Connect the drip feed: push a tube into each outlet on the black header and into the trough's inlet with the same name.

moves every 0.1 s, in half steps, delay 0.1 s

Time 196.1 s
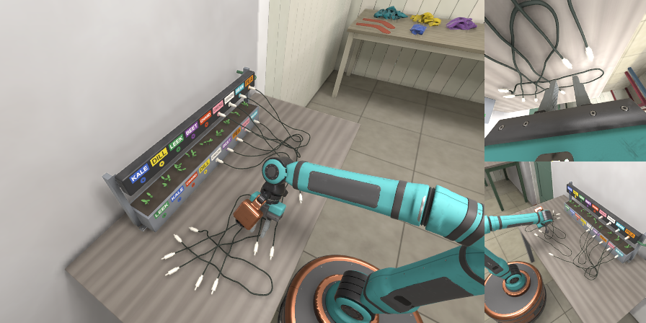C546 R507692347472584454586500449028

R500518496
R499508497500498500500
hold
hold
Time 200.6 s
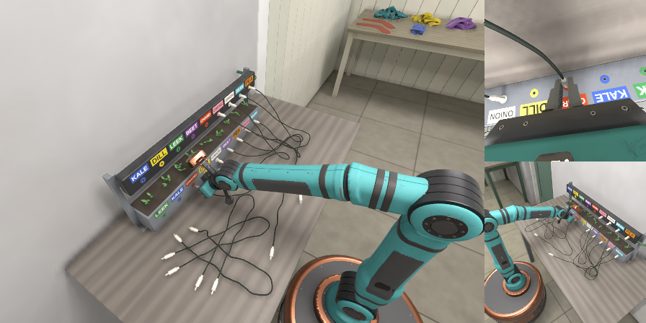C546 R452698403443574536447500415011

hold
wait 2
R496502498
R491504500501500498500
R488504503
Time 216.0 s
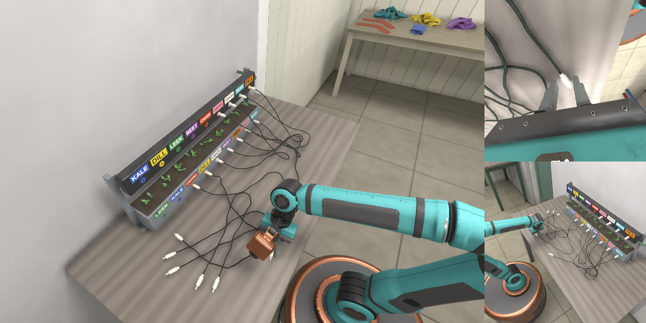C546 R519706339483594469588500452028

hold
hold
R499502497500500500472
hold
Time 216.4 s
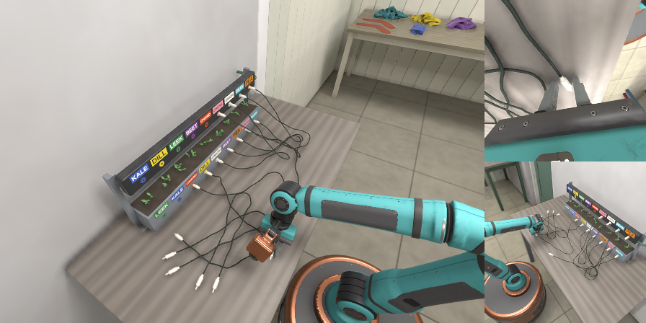C546 R519707339483594469588500452015

hold
hold
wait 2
R499492497501504498500
R498478499500510500500
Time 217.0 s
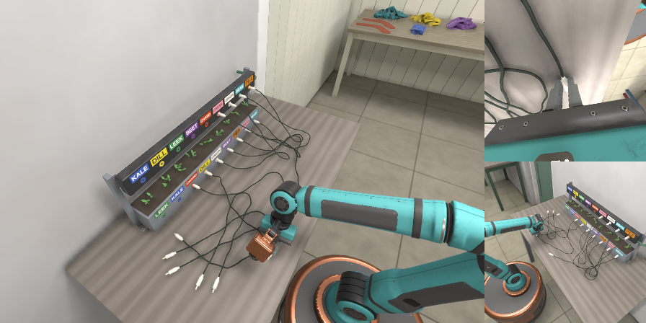C546 R519707339483594469587500452011

R495456507500518500500
R490440517500528500500
R478430539500536500500
R469430561502542501500
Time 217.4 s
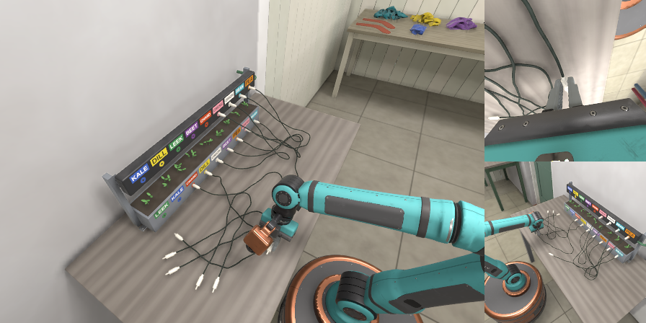C546 R517698342479594472579500438011

R460436585502544501500
R454442600502544501500
R449446609500544500500
R449446611500544500500
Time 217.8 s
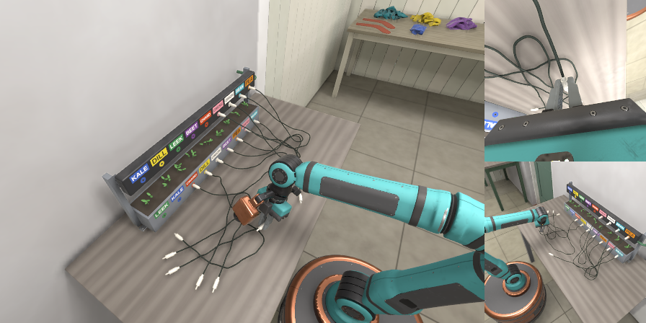C546 R510686359471593479559500419011

R449446611503546499500
R449446611503546499500
R449446611502546501500
R451446612502544501500
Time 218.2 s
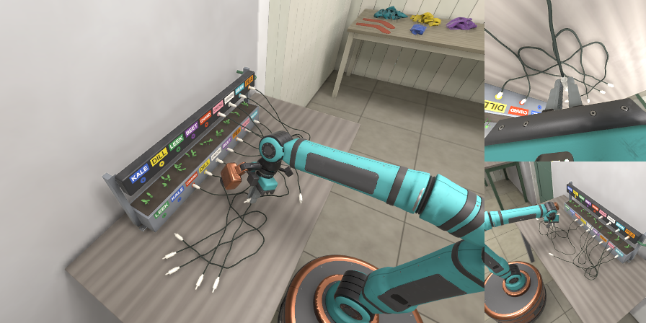C546 R500676379467594487534499406011

R451446612502544501500
R451446610502546501500
R451446612502546501500
R451446610502546501500
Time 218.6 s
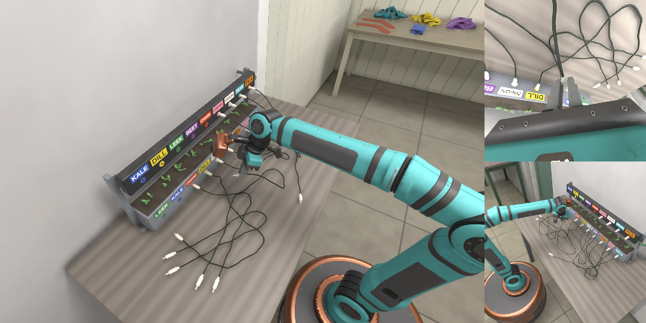C546 R493668397465593496510499400011

R451444610503544499500
R451444610503544499500
R453446610502544501500
R452448608502544501500
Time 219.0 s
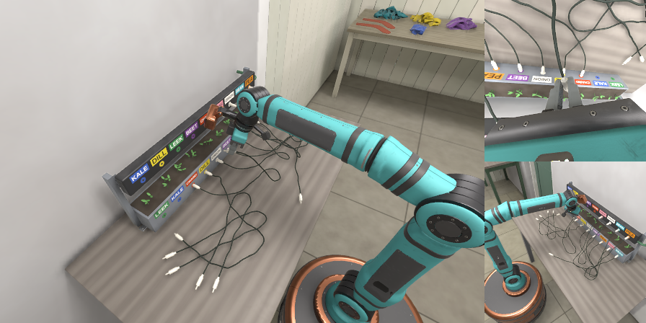C546 R484658418465594506482499402011

R452458599502544501500
R450468587503540499500
R449486569502534501500
R453498551502526501500
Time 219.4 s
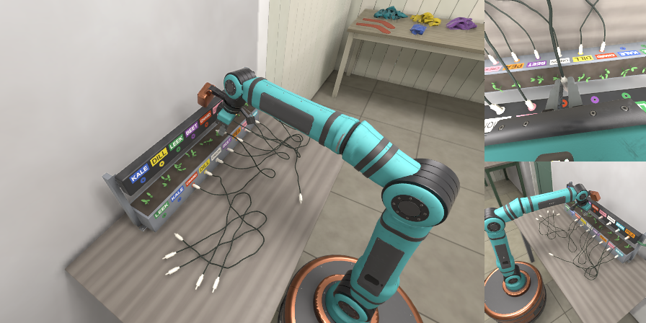C546 R474651437468594516454500411011

R461506533502518501500
R470506519
R481504509502504501500
hold
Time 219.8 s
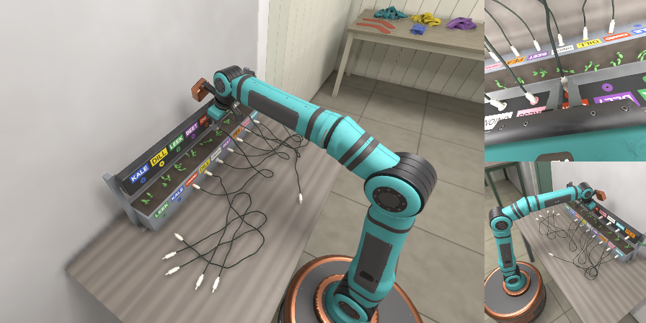C546 R468652442470593519447500415011

R496498498
hold
hold
hold
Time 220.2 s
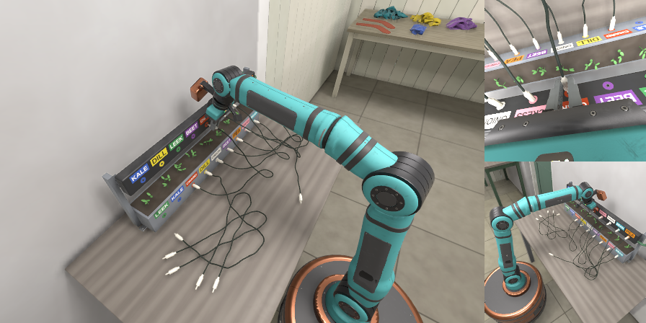C546 R468652443469593519447500415011

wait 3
R500498496
hold
hold
R496500498
R494502499
R490502502
R488502503
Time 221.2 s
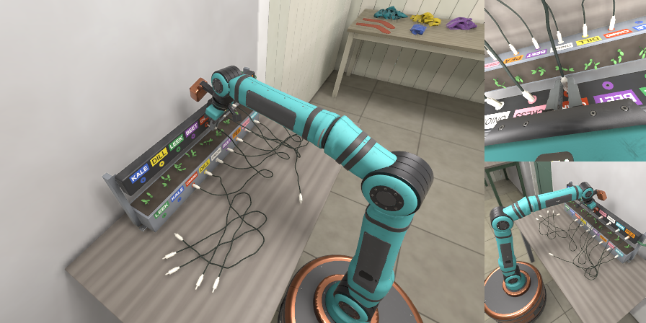C546 R467652443469593519447500415011

R486500507
R483500508
R481500509502500501500
R475502511503500503500
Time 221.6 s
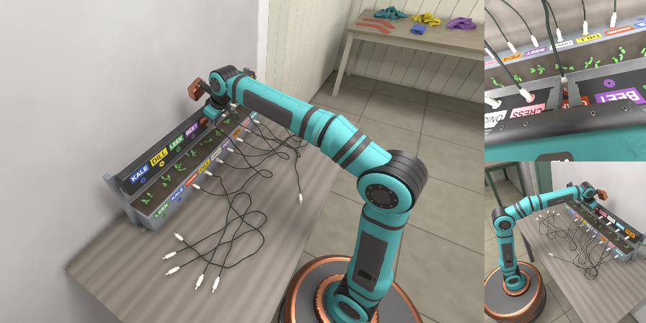C546 R465652444470594519447500415011

R472502514504500506500
R469504515505500509500
R469504515
hold
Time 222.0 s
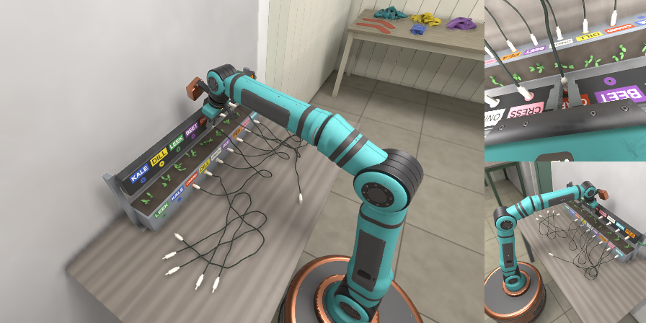C546 R464652445470594519447500415011

hold
hold
R490502502504500506500
R500500496501500503500
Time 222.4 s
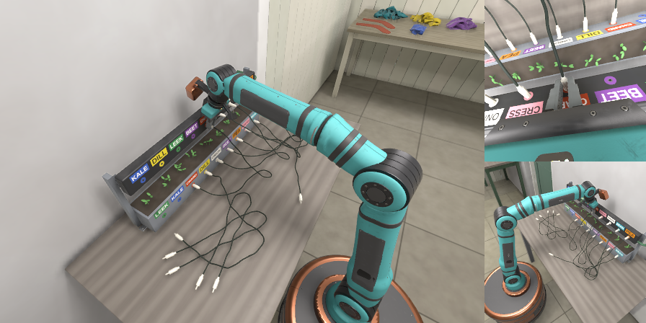C546 R464652445470594519447500415011

R502500495
hold
hold
R501498494500500500517
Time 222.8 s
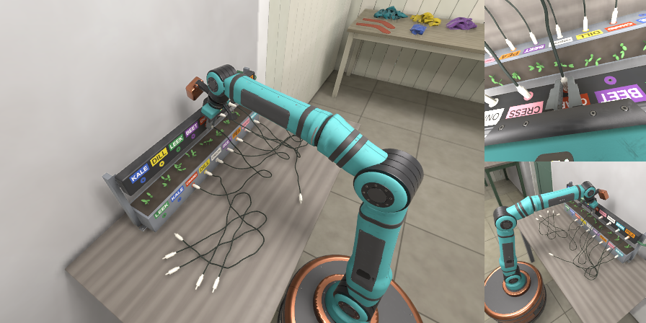C546 R464652445470593520447500415011

hold
R501496494
R502494496
R507490494499498502500
